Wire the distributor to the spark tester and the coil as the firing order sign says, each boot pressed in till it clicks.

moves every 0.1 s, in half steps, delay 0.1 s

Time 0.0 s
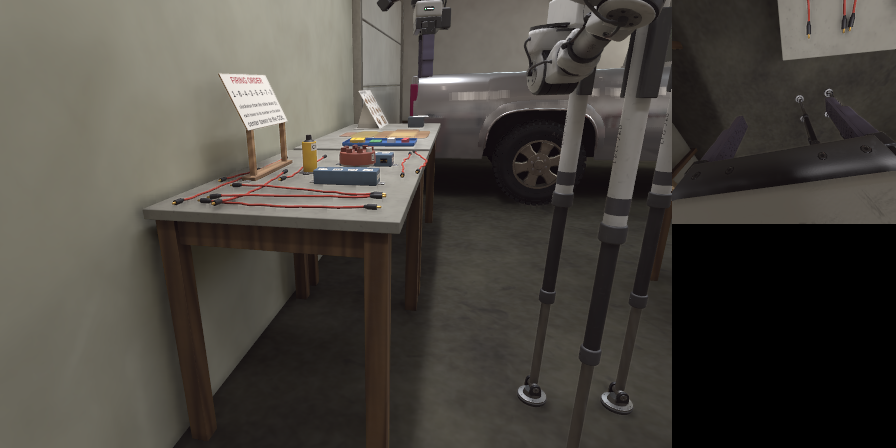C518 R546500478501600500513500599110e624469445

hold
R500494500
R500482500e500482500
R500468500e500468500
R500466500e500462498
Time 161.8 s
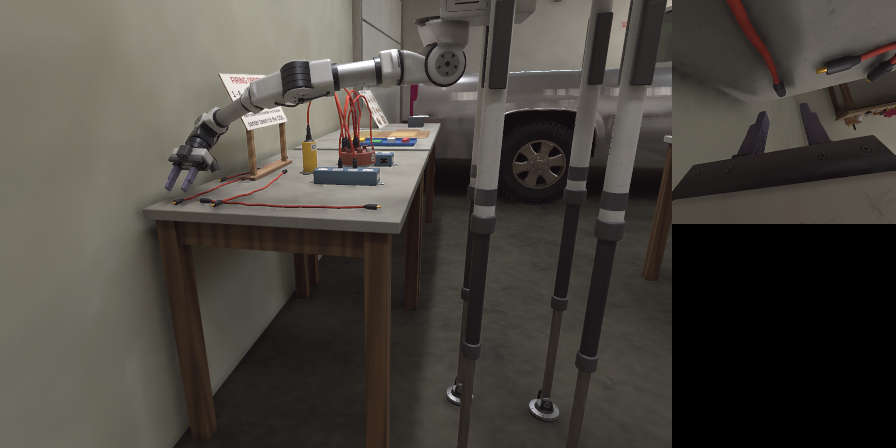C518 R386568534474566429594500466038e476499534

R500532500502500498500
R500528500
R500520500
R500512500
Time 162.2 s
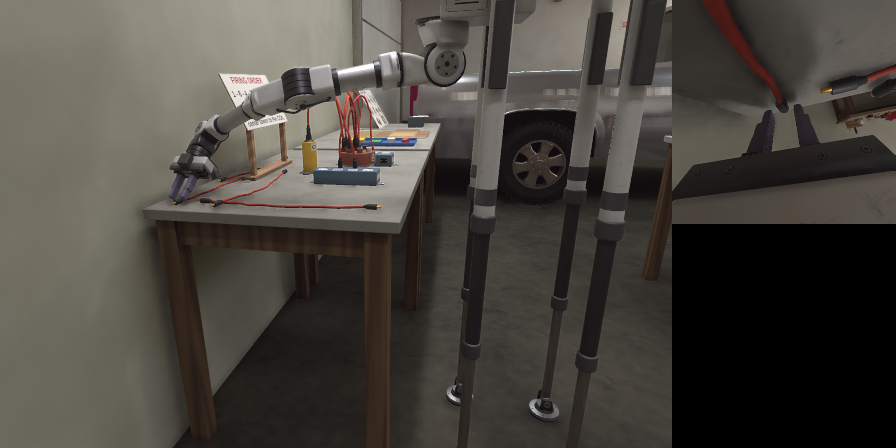C518 R387574534475567430594499466028e476503536

hold
hold
R500500500
R500500500500500500472
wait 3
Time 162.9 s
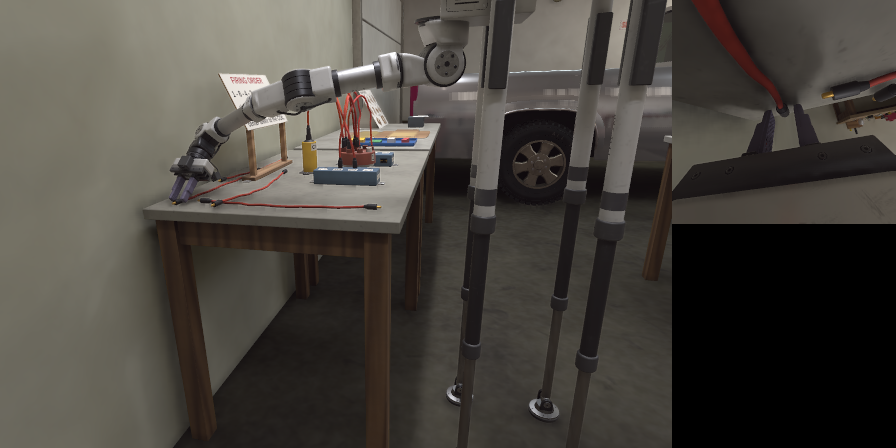C518 R387576535475567430594499466028e476505536

hold
hold
hold
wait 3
R502498498
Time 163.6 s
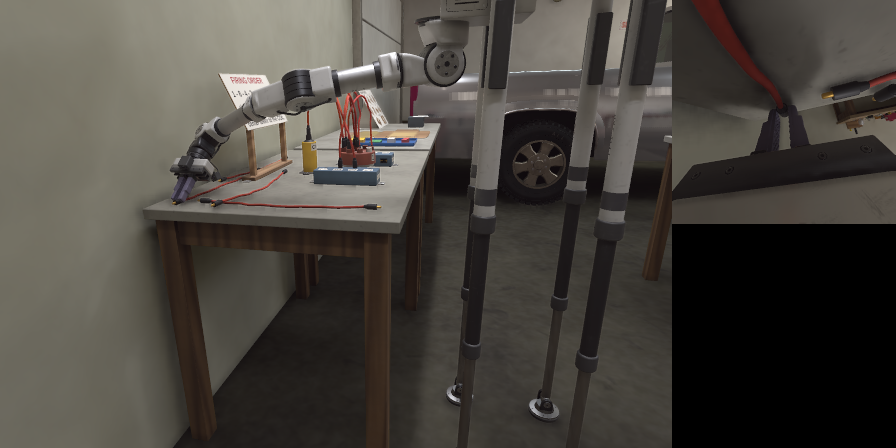C518 R387576535475567430594499466013e476505536

R504494496
R507484492
R513476489e499468468
R521466482502500500500
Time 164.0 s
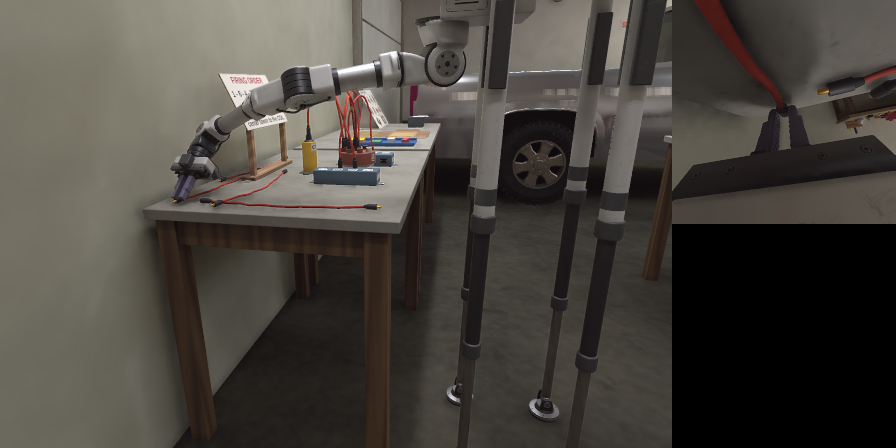C518 R388574534475567430594499465013e476503534

R532458474
R543454465502502500500
R553454458500504500500
R562458453500506500500e525438406
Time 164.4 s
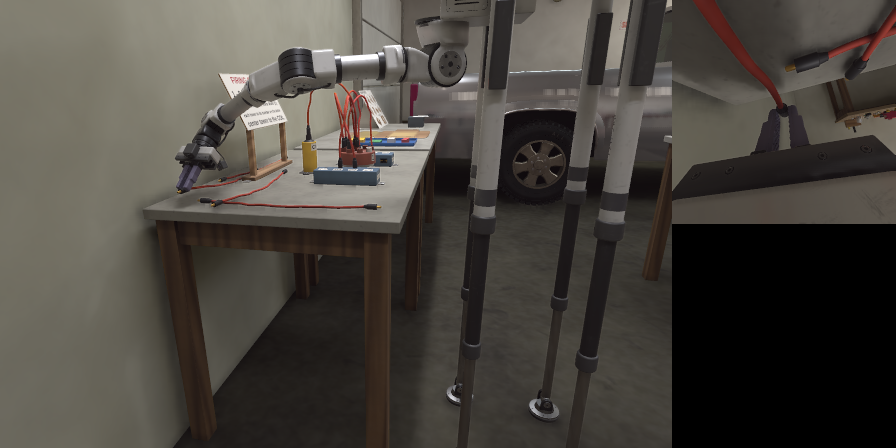C518 R395565528473567431593500464013e477493521

R568458451500506498500e531436412
R570460451500508498500
R570460451500508498500
R566462451500506498500
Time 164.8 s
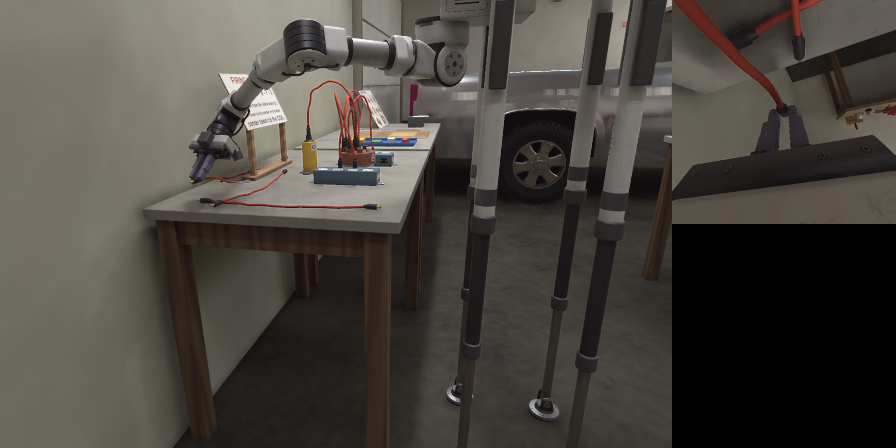C518 R407558520470567432592500460013e483481502

R562464455500506498500
R551472464e540458451
R538478473500504500500
R523486482
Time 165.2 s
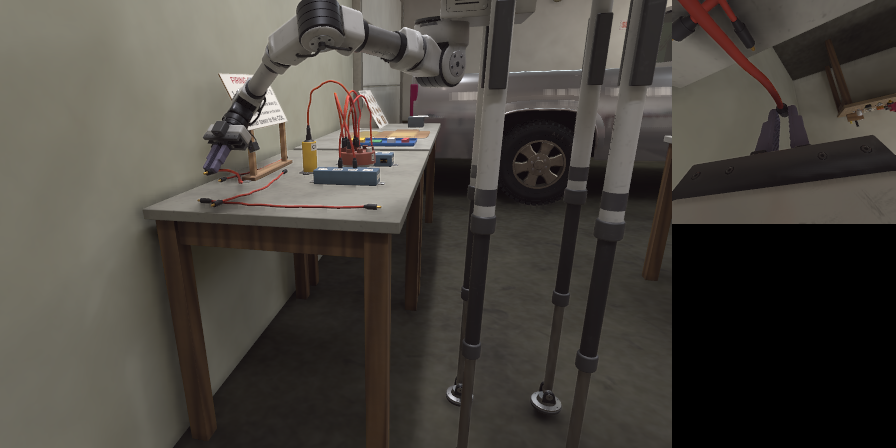C518 R420551510468568434590500456013e492472489

R515492489
hold
hold
hold
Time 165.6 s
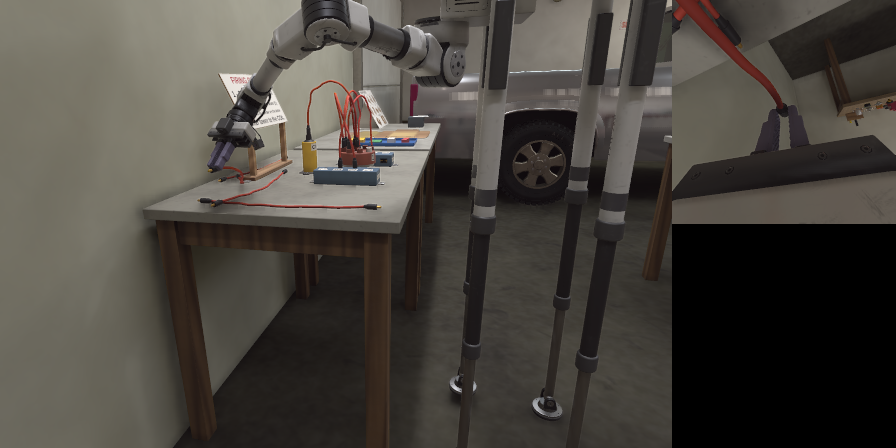C518 R423549508467568434589500455013e495469486

hold
B499499500
B494495500
B484487500
B471478500
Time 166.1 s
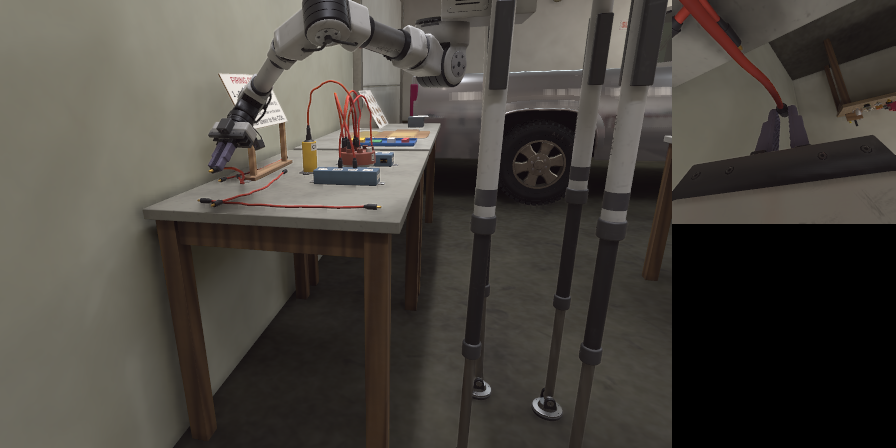C518 R424549509467568434589499455013e496469486

B460470500
B452465500
B449462500
B449462500
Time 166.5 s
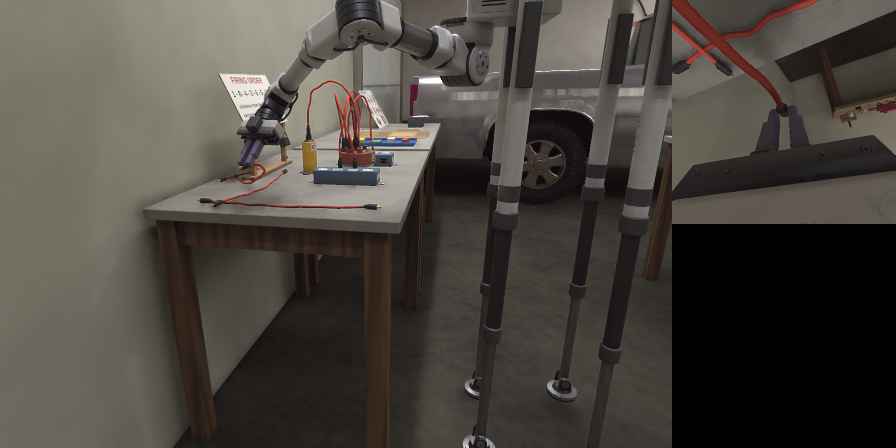C518 R443549517467568434589500455013e512469493

B453465500
B460470500
B470477500
B482486500
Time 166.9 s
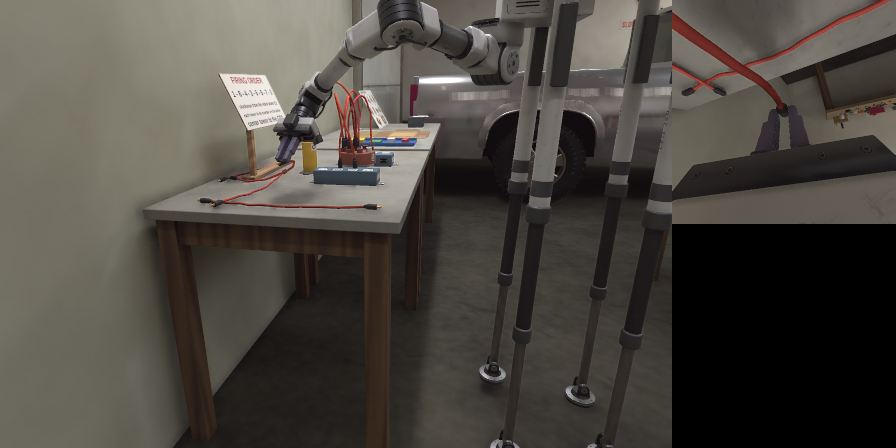C518 R465549525467568434589500455013e534469502

hold
hold
hold
hold
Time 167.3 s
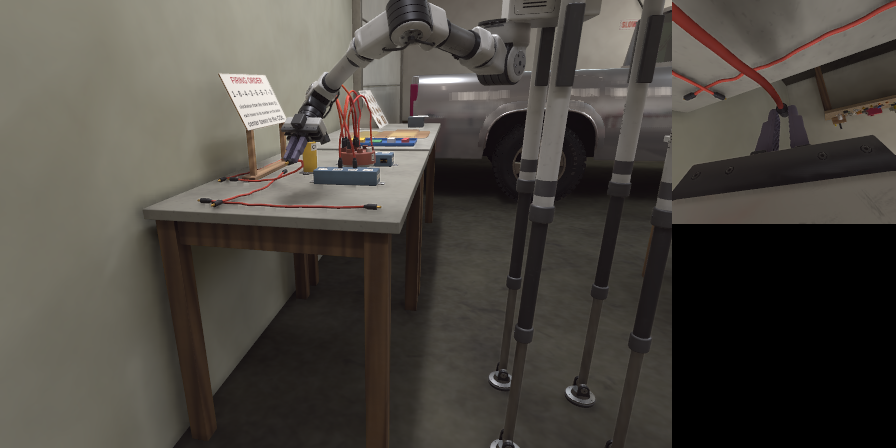C518 R468549527467568434589500455013e540469504

hold
hold
hold
hold
hold
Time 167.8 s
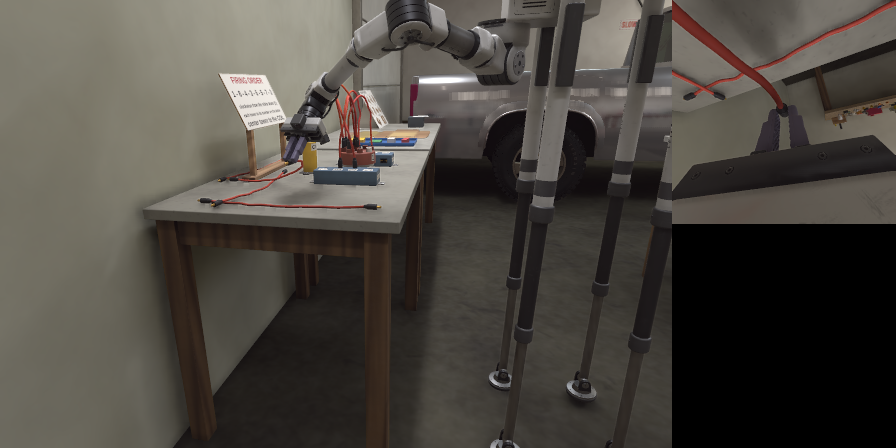C518 R468549527467568434589500455013e540469504

R500496502502496500500
R502494504504492498500
R503484508506482496500
R507476513510470497500
R506464521516456495500
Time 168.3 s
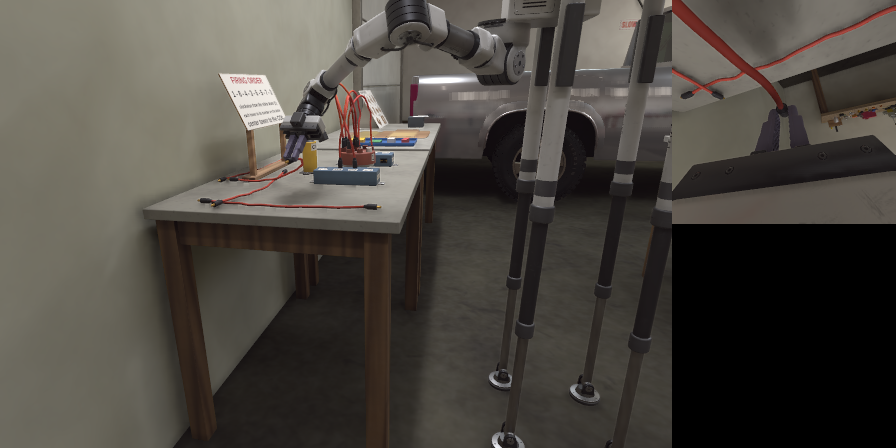C518 R468548527472570434592500461013e539469505

R510456527520446496500
R512448531524440496500e484498527
R512446531526436498500
R511442533526434502500e492482523
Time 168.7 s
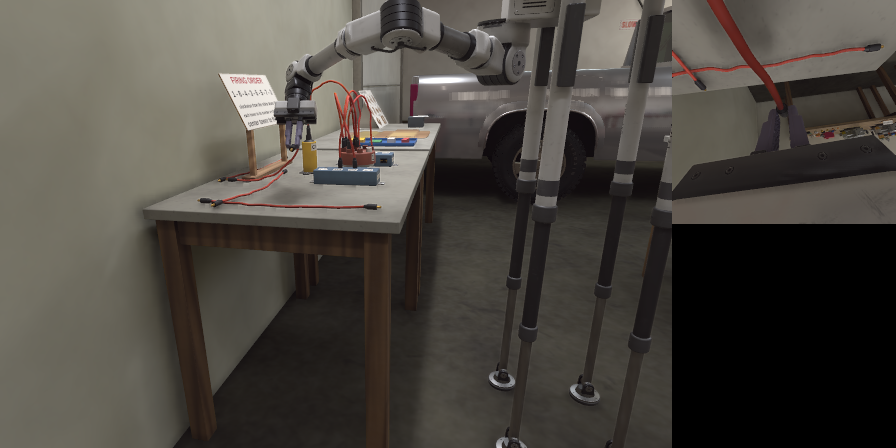C518 R470540532493577437599500489013e536470509

R511444533526432506500e496474520
R511442535525432510500e503472510
R511444535525432512500e506484498
R511444535523432514500e513486489
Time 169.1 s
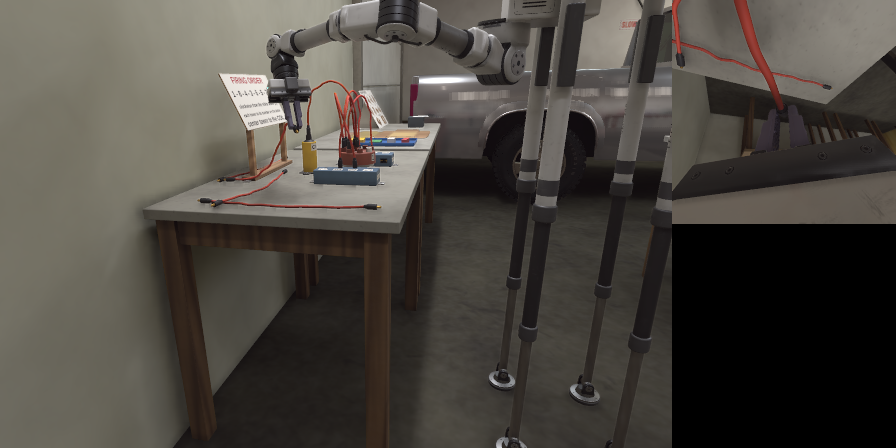C518 R472527539518589458591501541013e535466513

R509444533521432516500e515482485
R509444535519432520500e522478478
R511444535516432521500
R519448538514432523500
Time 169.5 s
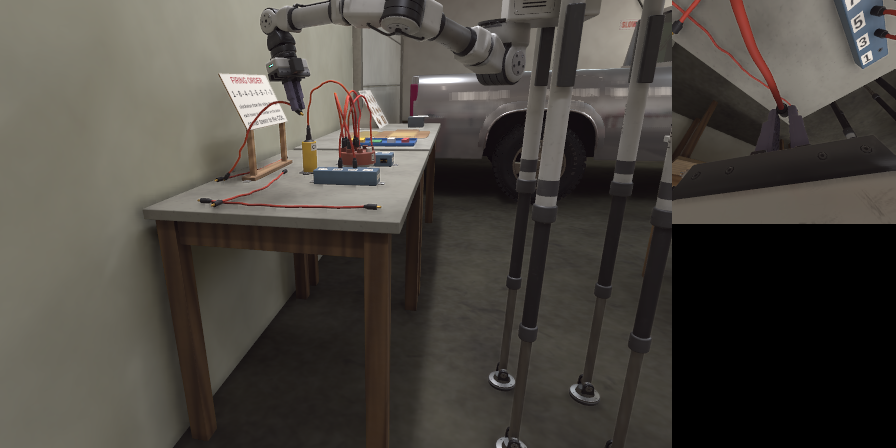C518 R474516546522596481562501578013e538462510

R527452540512432523500
R545462546508432525500
R564472551506432527500e546492449
R584480555502432526500e546500449
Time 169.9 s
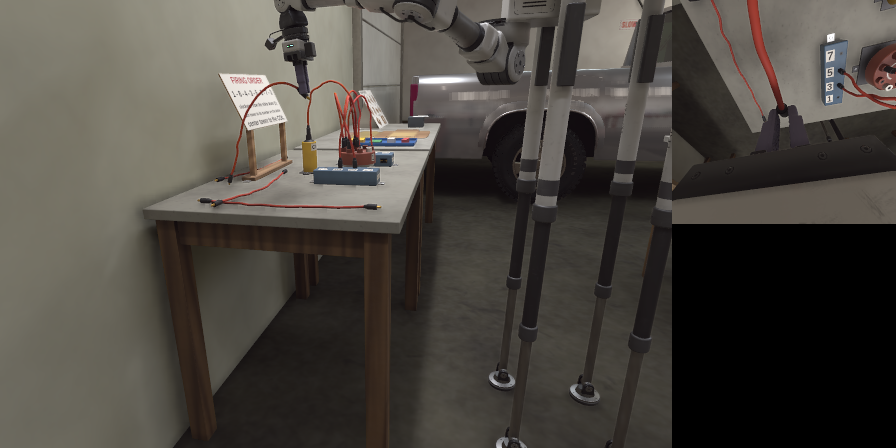C518 R478507553512599496525501597013e546456503

R596488558500432526500e537508457
R606494560496432524500e522508474
R611496563494432524500e509498493
R609502563490436523500e491490515
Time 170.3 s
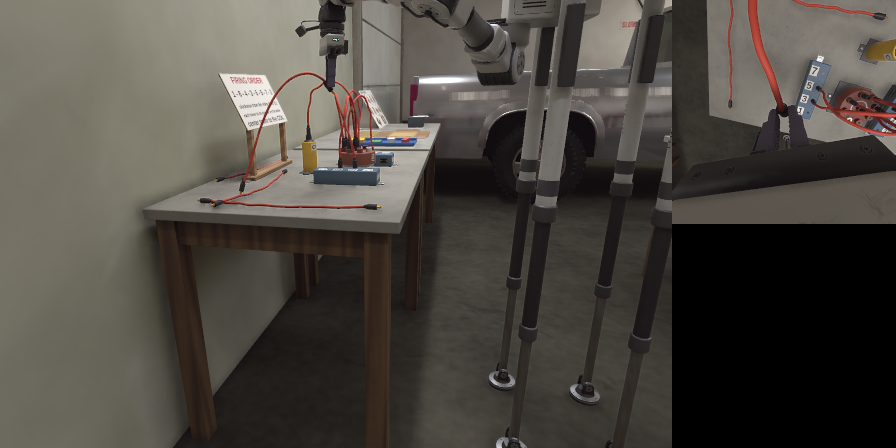C518 R498503566493600498472500596013e554457494

R603510564488442521500e479472538
R591528565487452517500e457484557
R579546566487464515500e448482572
R565568567489480515500e437502581
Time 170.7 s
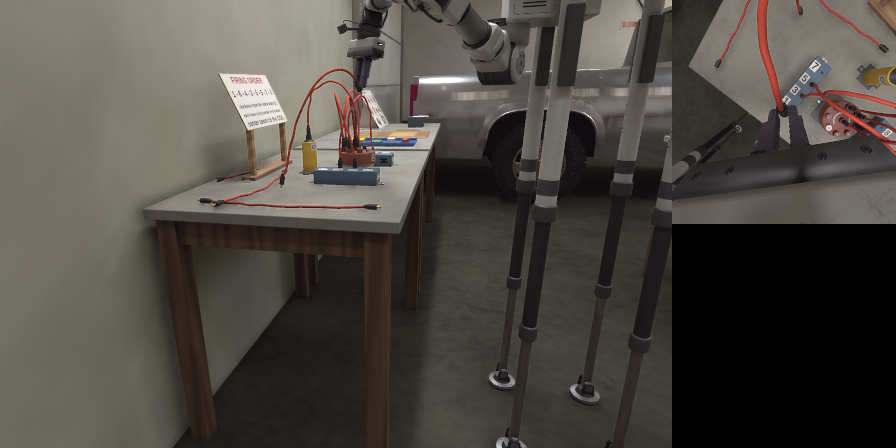C518 R519505579481597484437500577013e550453500

R553582568489492513500e427522591
R547594570489502511500e426532603
R541600571489506511500e435524615
R535596569489510513500e446520622
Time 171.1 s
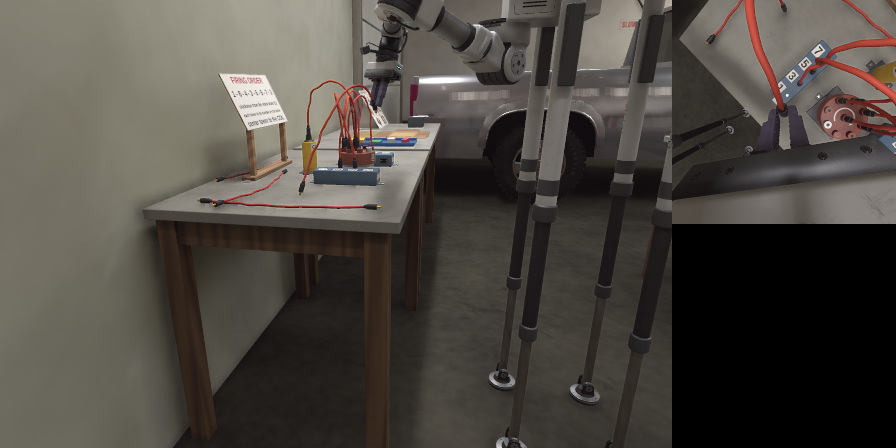C518 R531521593474593474431500572013e536456519

R525588566491514513500e456524621
R505570561489522515500e468522606
R484550553489530517500e483514589
R459526543488540519500e496500556
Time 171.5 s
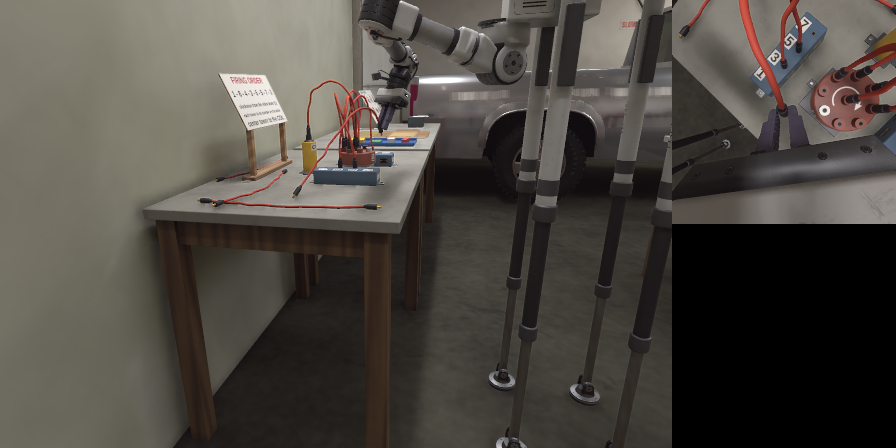C518 R535539606463588470438500578013e527460543

R441508534488546521500e502488526
R436500525490544521500e500494500
R440500519493538517500e495518488
R455504513495528514500e493522483
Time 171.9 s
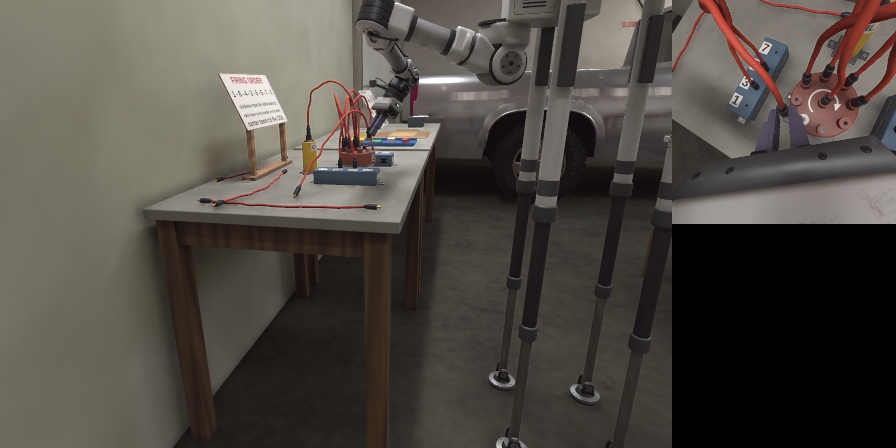C518 R525543613443579477463500593013e526460550

R471508506497518508500
R488508503500508504500
R496508502500502502500
hold
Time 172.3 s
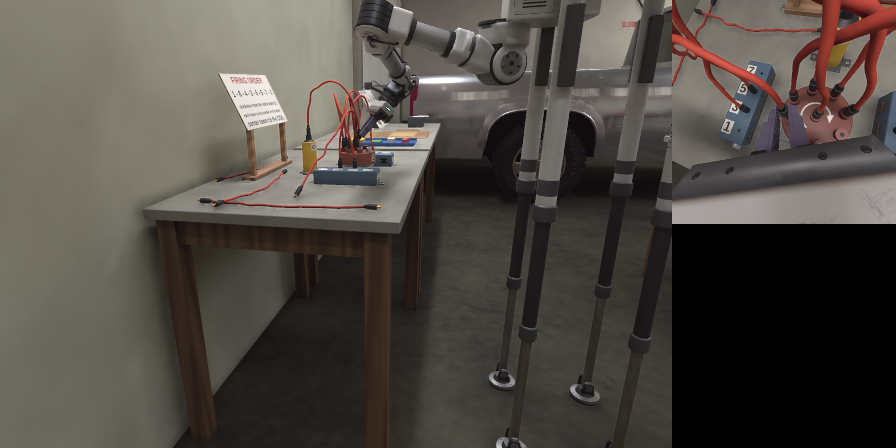C518 R519544615436575484477500597013e525463548

R500502500
hold
hold
R502508500
R504514500500500502500
